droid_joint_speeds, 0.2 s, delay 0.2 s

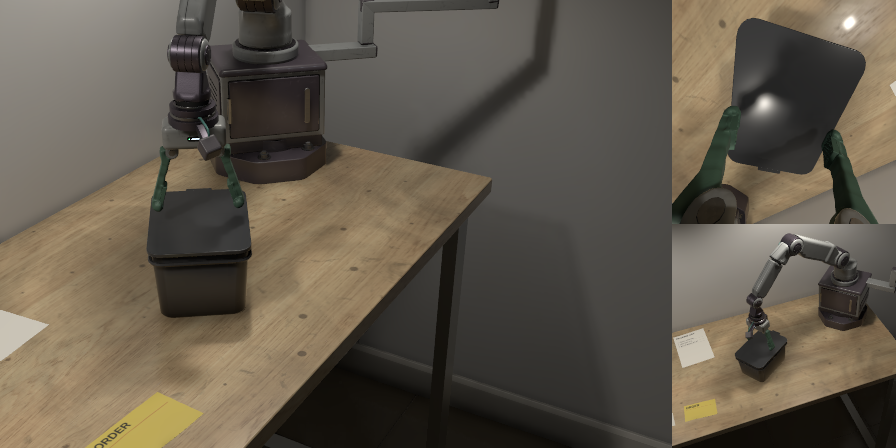R joints 25 51 85 0 44 -16, 439 -202 1006, 0 0 -100, -16 -99 0, 100. Camera 1614 -361 1585, -84 27 -47, 29 96 2

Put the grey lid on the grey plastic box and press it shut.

[-0.01, -0.25, -0.11, 0.00, 0.36, 0.01, 0.00]
